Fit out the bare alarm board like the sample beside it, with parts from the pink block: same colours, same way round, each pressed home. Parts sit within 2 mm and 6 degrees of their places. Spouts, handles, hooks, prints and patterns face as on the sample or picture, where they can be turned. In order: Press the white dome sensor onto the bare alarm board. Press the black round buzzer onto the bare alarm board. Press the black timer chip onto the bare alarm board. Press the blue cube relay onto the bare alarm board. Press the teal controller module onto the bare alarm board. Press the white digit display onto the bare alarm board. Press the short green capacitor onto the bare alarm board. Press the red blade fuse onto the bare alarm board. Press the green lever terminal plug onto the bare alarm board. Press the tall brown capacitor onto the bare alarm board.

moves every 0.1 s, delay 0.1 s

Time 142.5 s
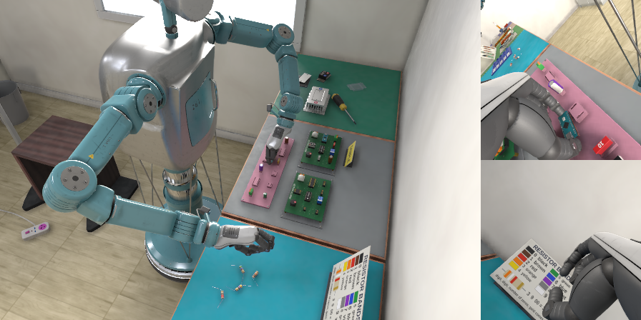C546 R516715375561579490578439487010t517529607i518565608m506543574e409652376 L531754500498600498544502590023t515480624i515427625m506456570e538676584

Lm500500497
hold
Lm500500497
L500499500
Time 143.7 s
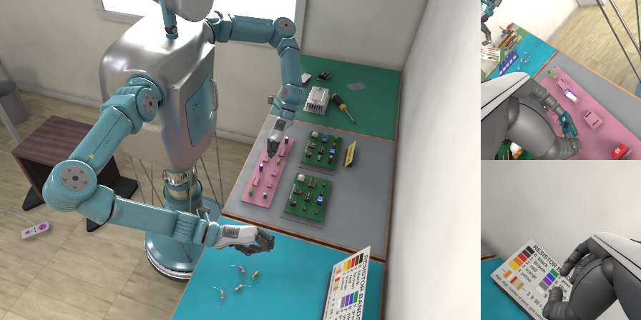C546 R516715375561579490578438487010t517529607i518565608m506543574e409652376 L532743498499600498544502590024t515480624i515427625m506455563e539670586

L530495472498497500500
L537499466497496500500
L539500463497496500500e504508464
L541500462497496500500e502508460
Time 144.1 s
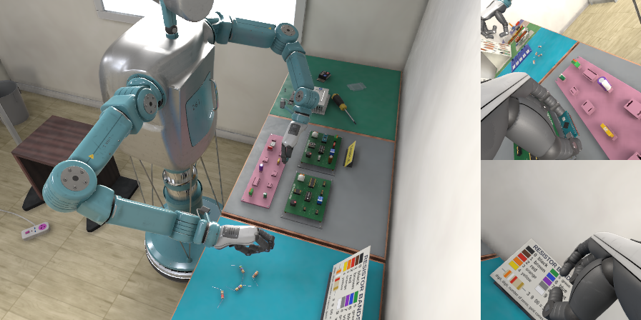C546 R516716375561579490578439487010t517529607i518565608m506543574e409652376 L548741485498600495539505592024t515480624i515427625m506455563e542672573

L540500463497496499500e499509458
L536501467497496499500e497509460
L530502472497496499500e496507462
L521505481
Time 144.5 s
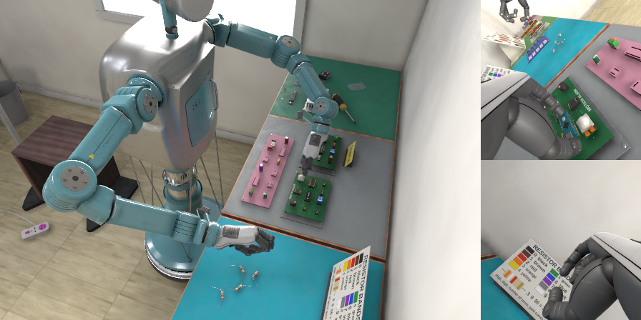C546 R516716375561579490578439487010t517529607i518565608m506543574e409652376 L561741472499600491535509593024t515480624i515427625m506455563e541675559

L512509490
L504516497
L502518499
L501515500
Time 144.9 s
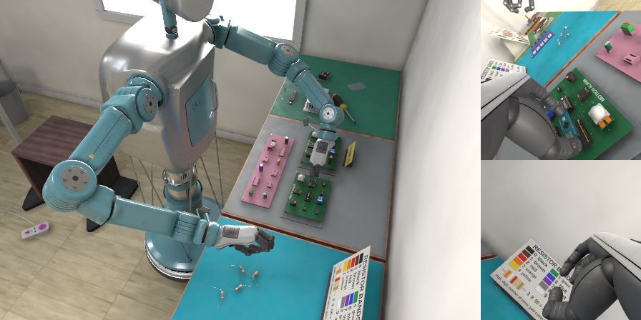C546 R516715375561579490578439487010t517529607i518565608m506543574e409652376 L566746468499600490534509594024t515480624i515427625m506455563e539678550

L500509500
L500504500
L500502501500499500500
hold
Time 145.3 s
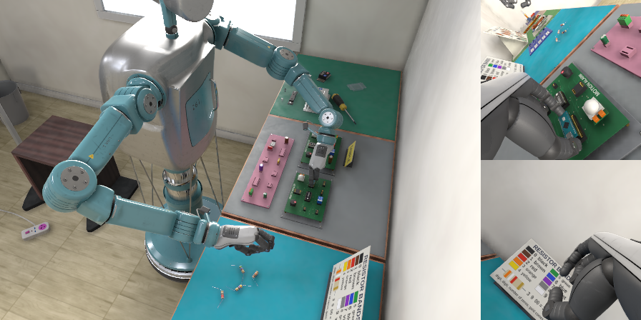C546 R516715375561579490578439487010t517529607i518565608m506543574e409652376 L566749468499600490533510594024t515480624i515427625m506455563e538681549

hold
hold
L500500499500501501500
L501501499499501502500
L500502499499501503500
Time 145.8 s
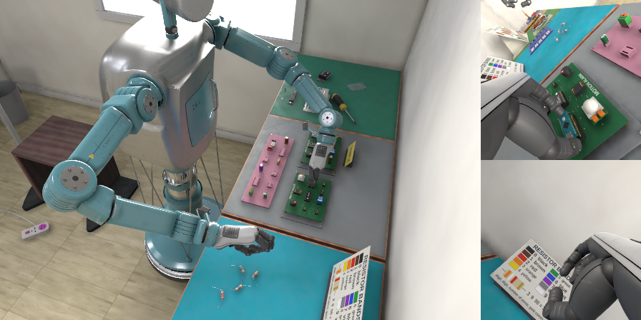C546 R516715375561579490578439487010t517529607i518565608m506543574e409652376 L566749468498599490533510594024t515480624i515427625m506455563e537681548

L500502499
hold
L500501500
hold
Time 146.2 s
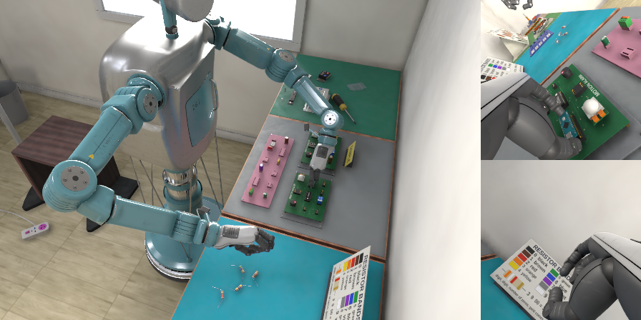C546 R516716375561579490578439487010t517529607i518565608m506543574e409652376 L566750467496599489534511593024t515480624i515427625m506455563e537682546

hold
hold
Lt500495499i501506499
Lt500499500i500501500
